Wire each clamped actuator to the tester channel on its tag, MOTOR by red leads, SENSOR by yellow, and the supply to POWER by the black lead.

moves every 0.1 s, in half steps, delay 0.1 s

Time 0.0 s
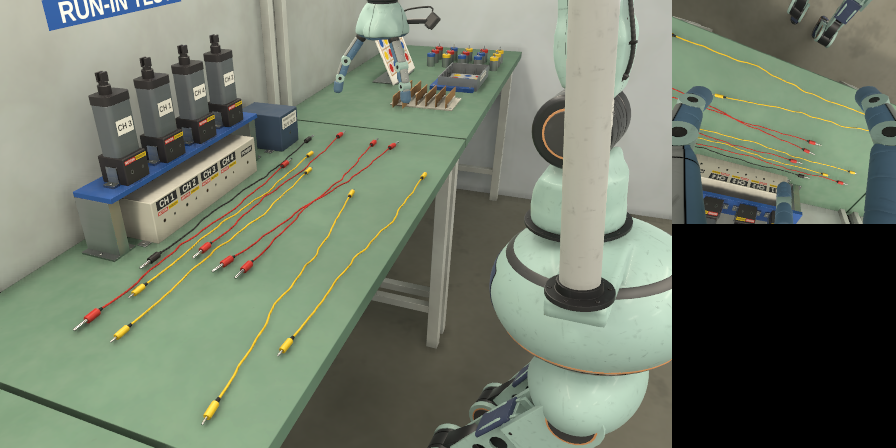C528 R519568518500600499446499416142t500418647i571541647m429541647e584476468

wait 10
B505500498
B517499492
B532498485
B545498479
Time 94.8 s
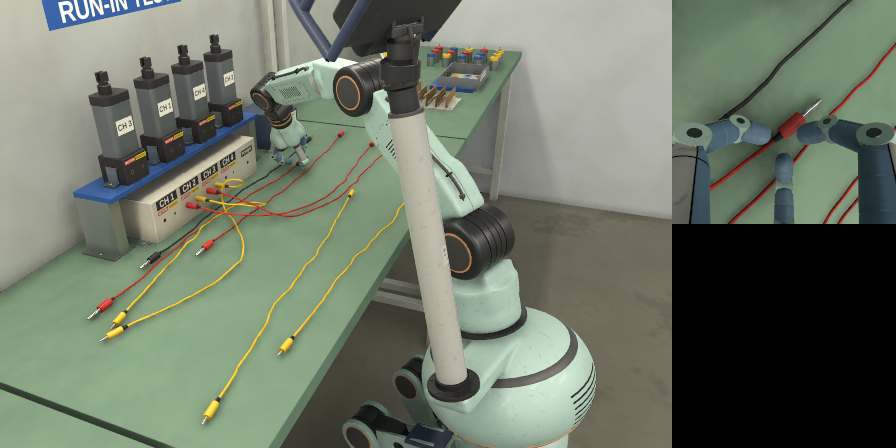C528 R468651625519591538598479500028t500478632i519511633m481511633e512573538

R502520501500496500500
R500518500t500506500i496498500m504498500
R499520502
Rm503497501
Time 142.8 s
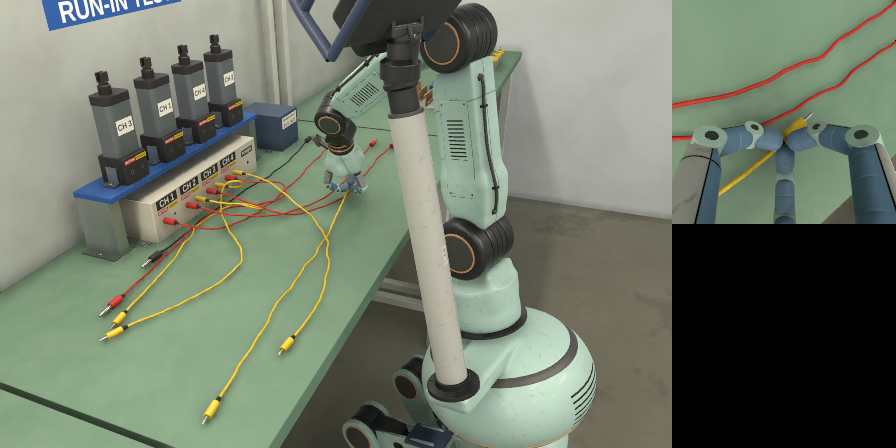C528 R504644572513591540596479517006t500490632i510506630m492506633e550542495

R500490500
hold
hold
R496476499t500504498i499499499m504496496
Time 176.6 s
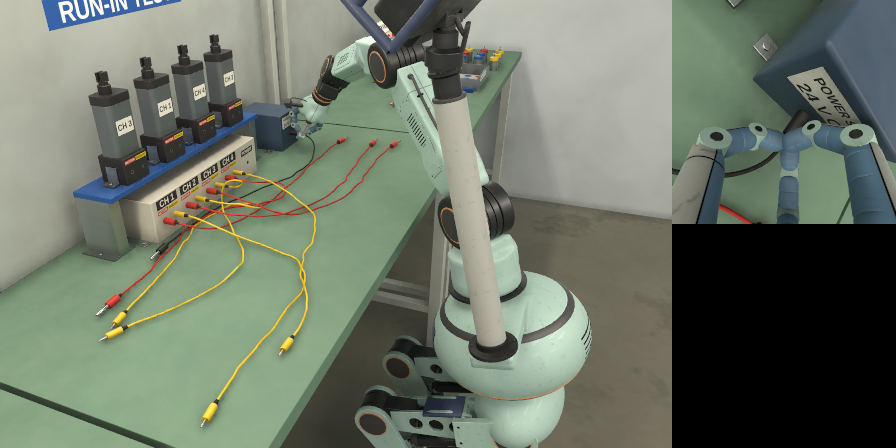C528 R468643663453582532518473595001t500492632i509503627m497508633e530566565

R502498499t500487501i509508505m487504499
R512482495t500486502i508507505m485504500
R522464490t500493501i507505504m489502502
R540452479t500498500i503502502m495500501
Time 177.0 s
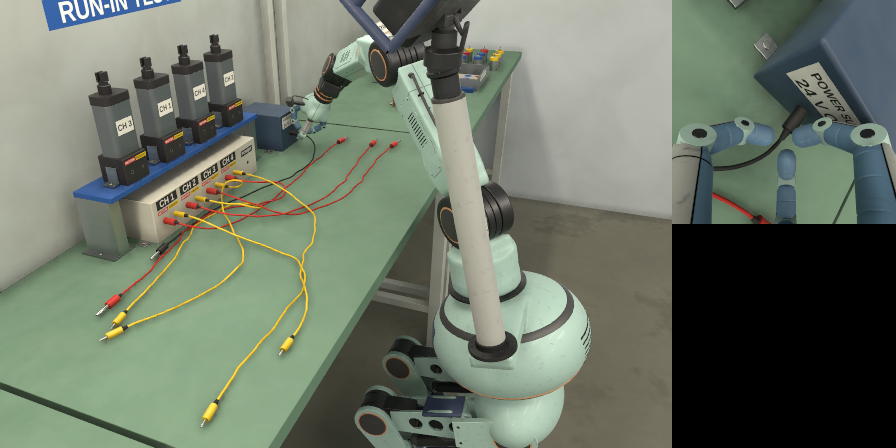C528 R470639662453582532518473595024t500479633i516510632m483511632e531564563

R546452464498498499500t500499499i503501500m497500500
R509464434491490495500t500499500
R461480409481482492500
R436488395478480489500
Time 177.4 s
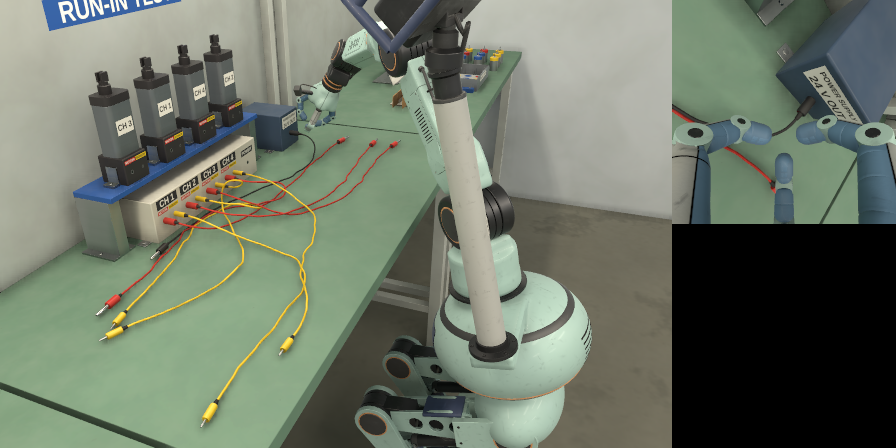C528 R472631648453585524511479597028t500478633i519511633m481511632e534557555

R430490393481480488500
R432490392481480486500
R433490388481482486500
R438490387484484485500
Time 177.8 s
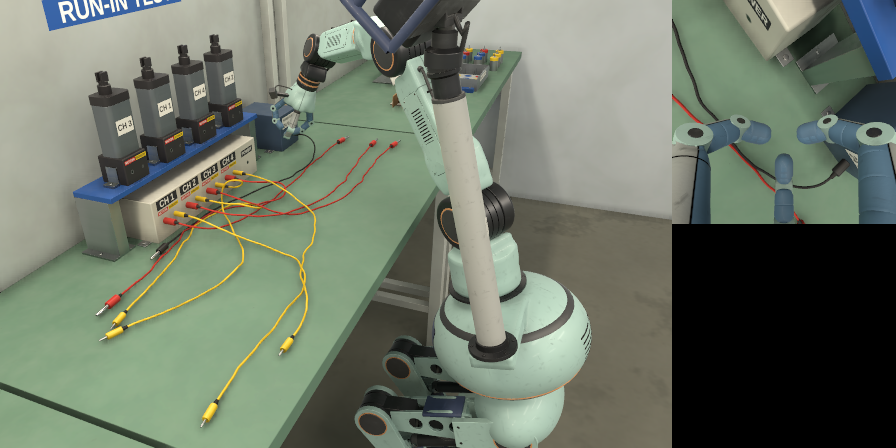C528 R457629623460591505495492600028t500478633i519511632m481511632e530556549

R442490388488486484500
R443488385491486483500
R448488382491488483500
R453498379493490481500
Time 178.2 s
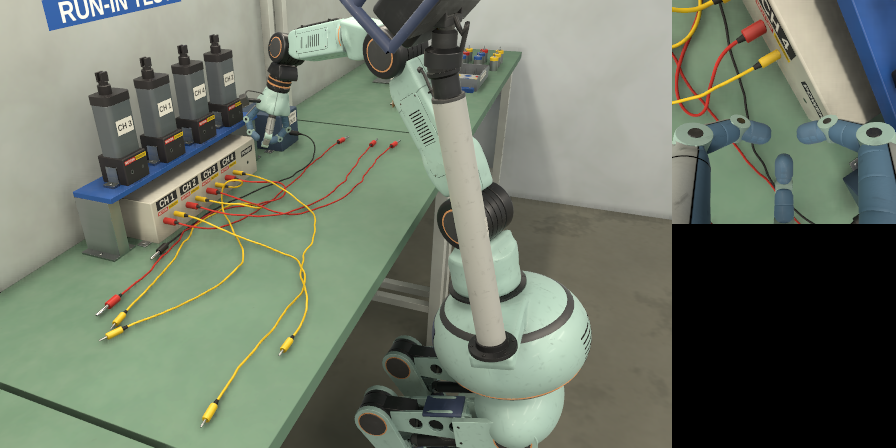C528 R444627595474596494484502599028t500478633i519511632m481511632e526555542

R455506378497492482500
R459514379499492483500
R462518378499494483500
R465520379501496484500
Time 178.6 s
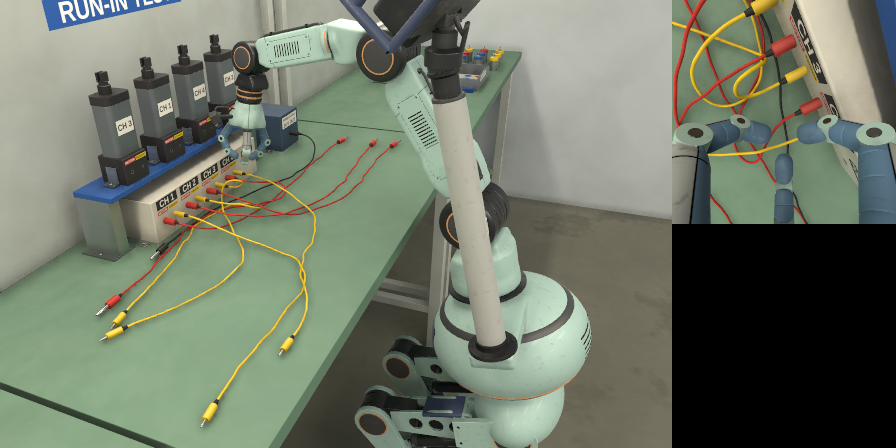C528 R436630571486599493480504598028t500478633i519511632m481511632e522556535

R464516378505496485500
R459510381507498485500
R455506378508500486500
R455504380512502489500
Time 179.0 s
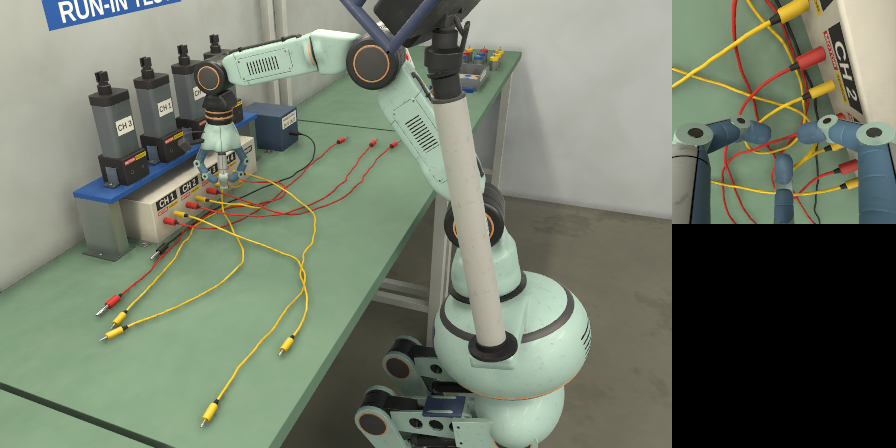C528 R428632544498600499479501598028t500478633i519511633m481511632e514559528

R452502381513504491500
R438500385513506491500
R424502398512506493500
R420516419511506497500
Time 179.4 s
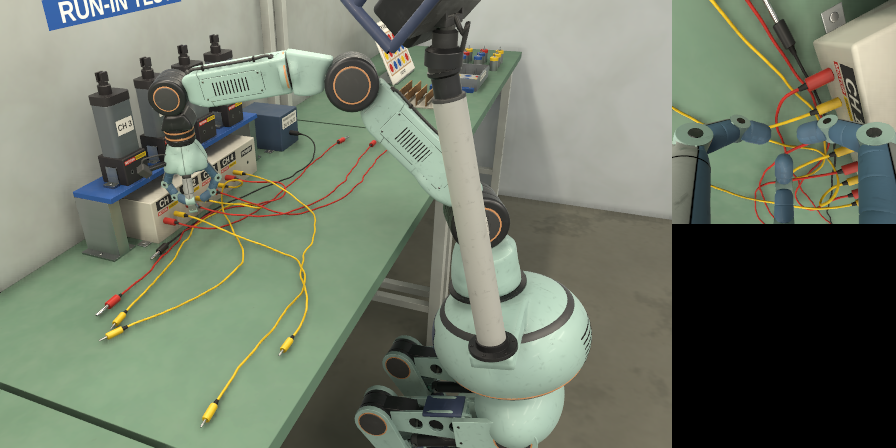C528 R415632520505599510482491598028t500478633i519511632m481511632e499570517

R424526441509506498500
R444542462506504500500
R474560488
R498538501i501501501
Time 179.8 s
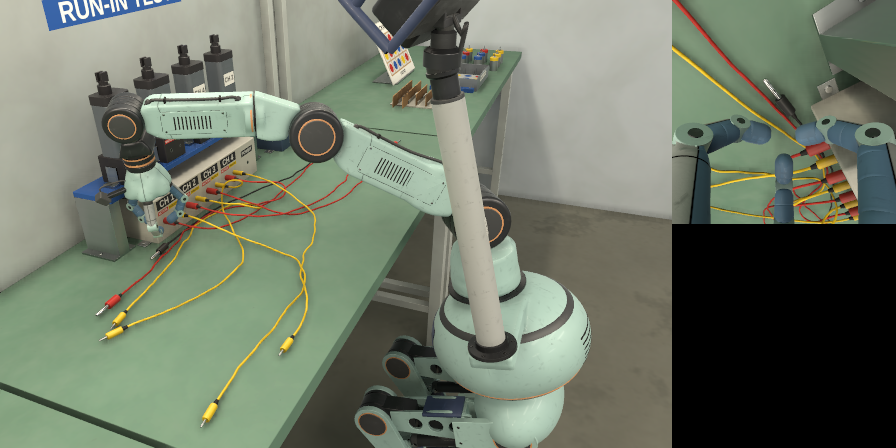C528 R404641511506599515485486598028t500478633i519510632m481511632e487587510

hold
hold
hold
R499522504501498498500
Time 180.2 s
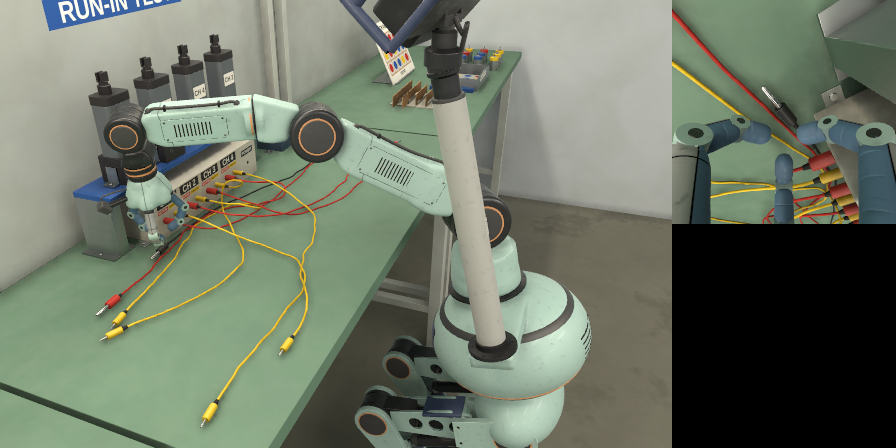C528 R404642512506599515485486598028t500478633i519511633m481511632e487586511

R498542506
R498546506500498500500
R501538502
R500530500
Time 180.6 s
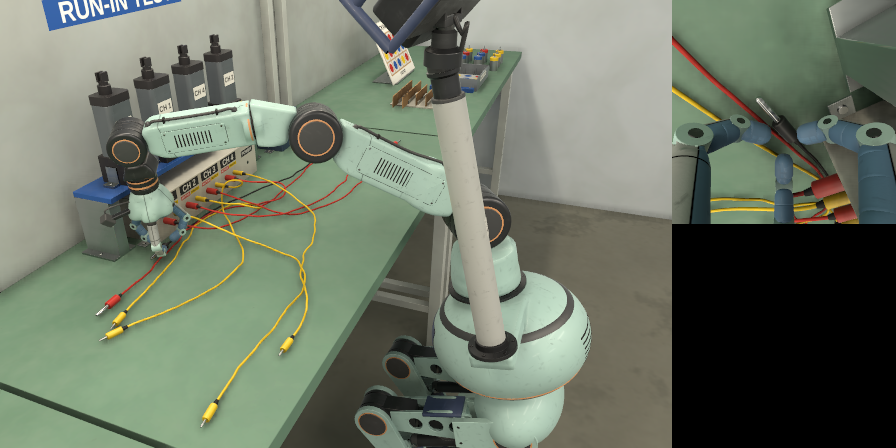C528 R404651512506599515484486598028t500478633i519511633m481511632e487587511

R498522499t500505500i495497500m504498500
R499518502
R499516504t500497502m504498500
Ri500500499m504497500
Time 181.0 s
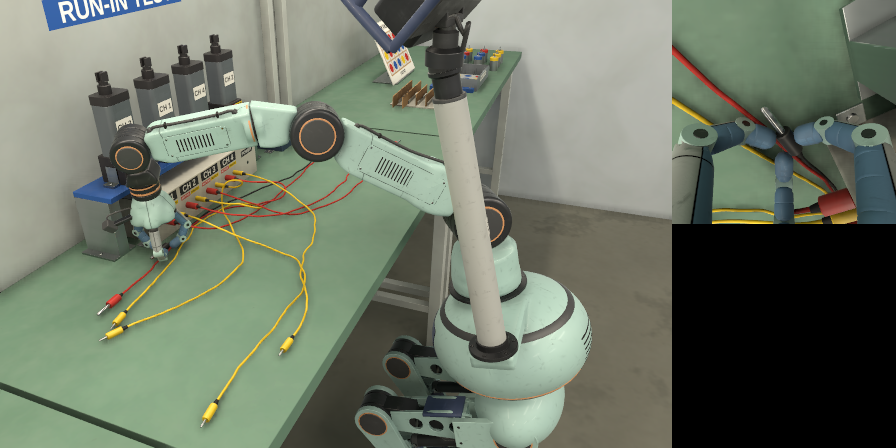C528 R404653512505599514484487598021t500483630i516510633m483510633e487586512

Ri500500499m504497500
Rm505498500
Rt500498503i497498498m502499498
Rt500500503i494497497m504498497
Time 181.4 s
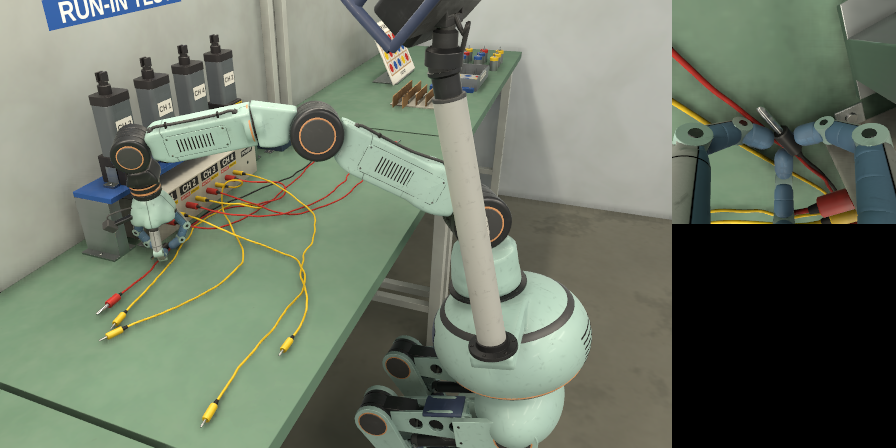C528 R404653512506599514484487598020t500481628i516509632m486508633e487586512

hold
Rm504498497
Ri495497498
hold
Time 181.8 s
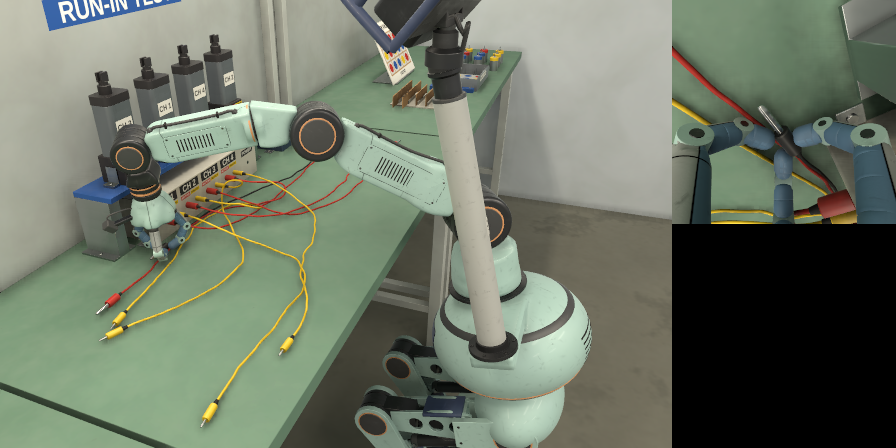C528 R404653512505599514484487598018t500482628i515509632m486507632e487586512

hold
R497502503
R499492502t500502501i492495495m506497496
R507486498501496498500t500506499i487493492m511495493
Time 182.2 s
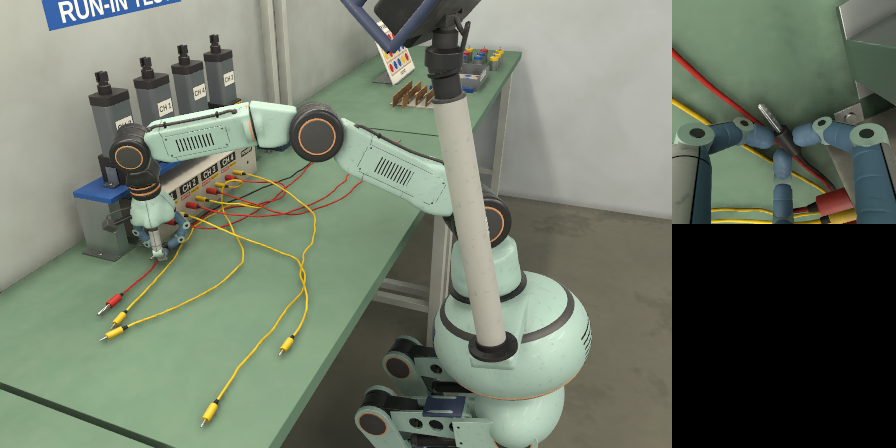C528 R404652512506599514484487598017t500482630i515508632m487506631e487587512

R517482493501492498500
R533484487502488501500
R544486484502482501500t500504498
R549486483500480500500
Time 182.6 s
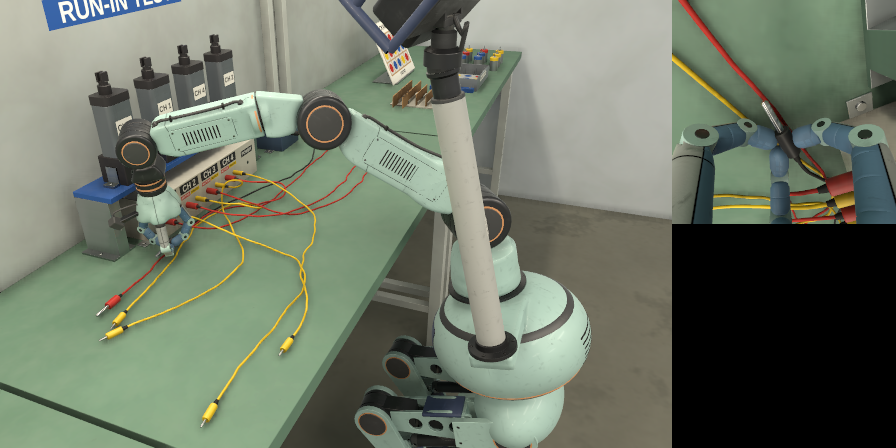C528 R410649510505599516474486596012t500485630i514509632m489501629e493577512

R551488484498480499500
R546488485500482500500i488492492
R539490487500484500500
R523494492
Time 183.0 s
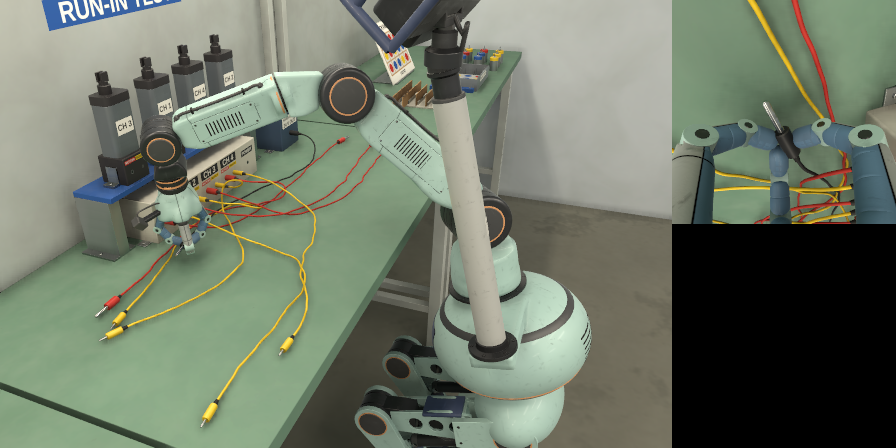C528 R420647507502599516461486591012t500485630i514509632m489501629e503567512

R507498498501498498500
hold
hold
R514496502498490499500t500504498m509500495
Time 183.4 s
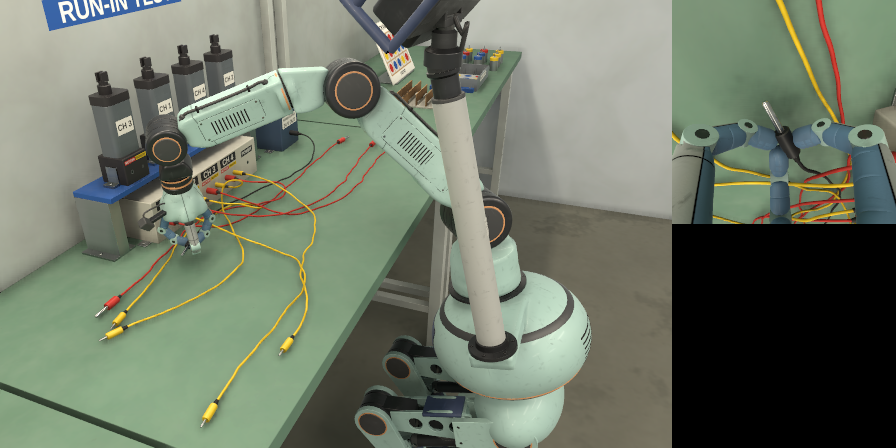C528 R421646506503599516460486591012t500485630i514509632m489501629e503566512

R528494504498478499500i487491491m510500495
R542490506500470500500
R550490507500464500500
R552490507500462500500m510501494
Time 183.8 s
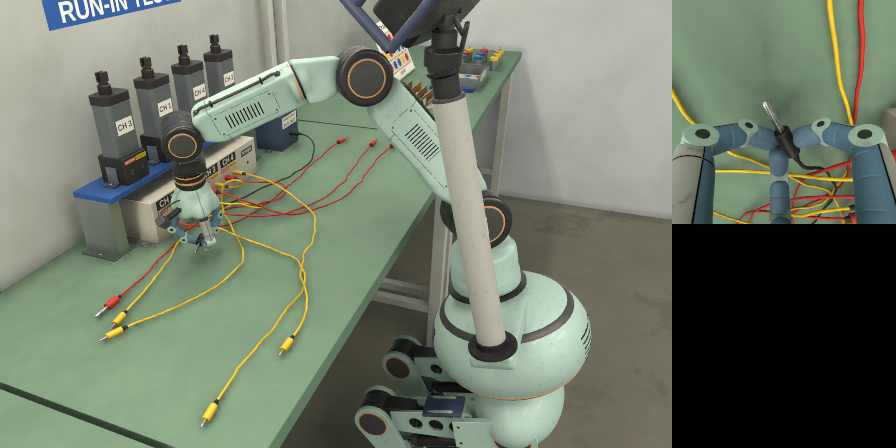C528 R429645507499599516442487580011t500486630i514508632m490500629e512559515

R552490507500462500500
R551490511501464498500
R550490515501464498500
R545492518500462500500
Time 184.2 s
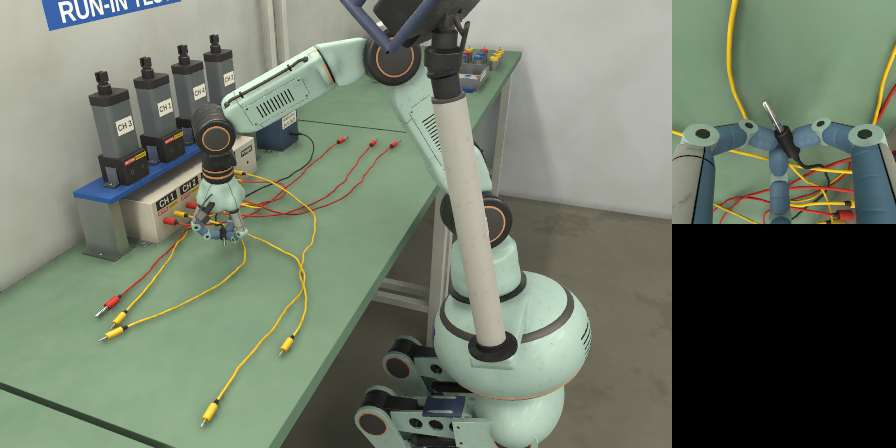C528 R440643510495599515421487560011t500486630i514508632m490500629e524551518

R544492520500462500500
R543492523501462498500
R540494527501462498500
R539494531500462500500i486492490
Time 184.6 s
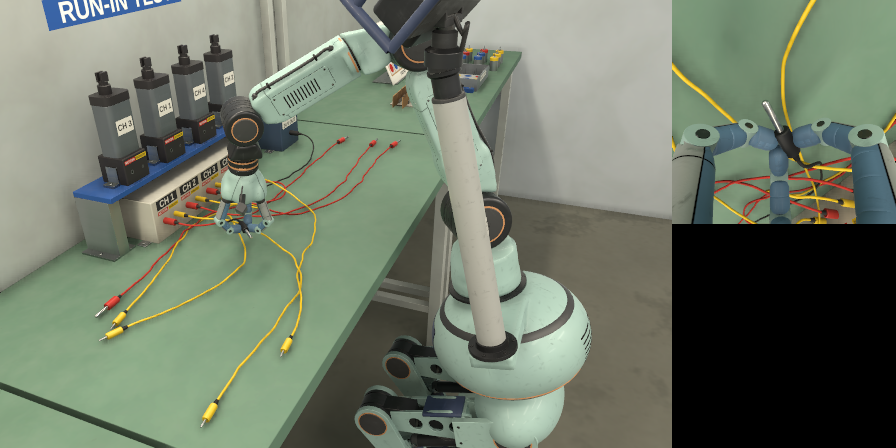C528 R450641515491599512407487535011t500486630i514508632m490500629e536547521

R538494534500464500500
R536494534501464498500
R535496536501462498500
R535496538500462500500
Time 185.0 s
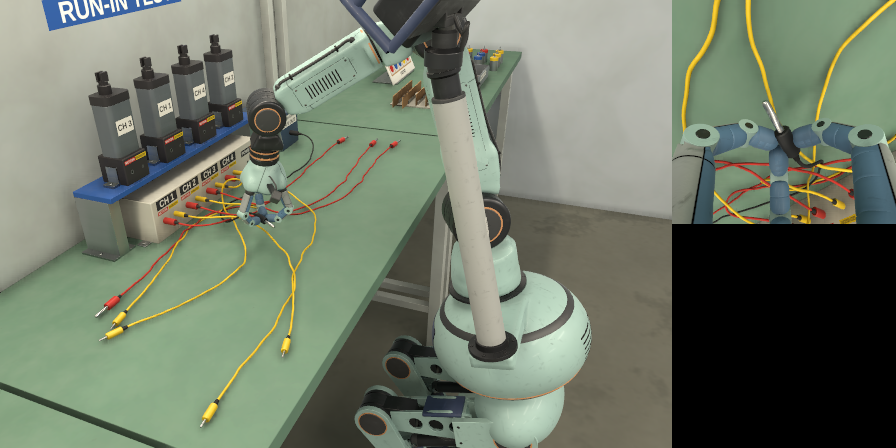C528 R458640522488599509401487507011t500486630i514509632m490500629e546544522

R534496540500462500500
R530496540502462499500
R529498542502462499500
R533498550501462498500
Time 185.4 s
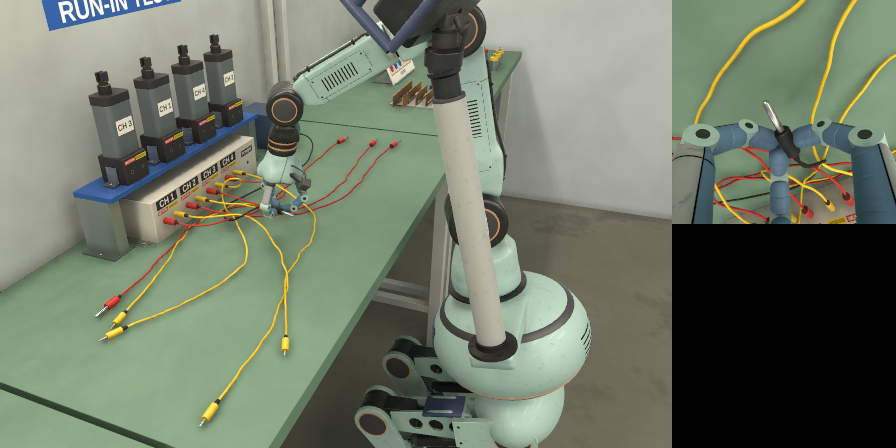C528 R466639532485599504404487475011t500486630i514509632m490500629e554542522

R533498556500462500500
R530500559502462501500
R529502563502462499500
R528502567502460499500
